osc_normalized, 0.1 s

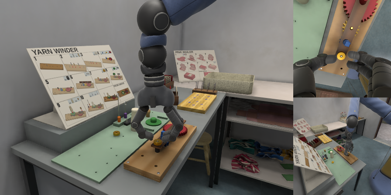R 504 -536 66, -8 -1 -100, -98 -19 8, 27, tips 0 -26 159, 15 24 160, -15 24 160. Base. Camera 320 -13 373, 38 -88 -29, -92 -39 0

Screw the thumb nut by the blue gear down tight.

[0.010, -0.002, -0.028, 0.008, -0.038, 0.071, 0.65, 0.000, 0.000, 0.000, 0.000, 0.000, 0.000, 0.000, 0.000, 0.000, 0.000, 0.000, 0.000]
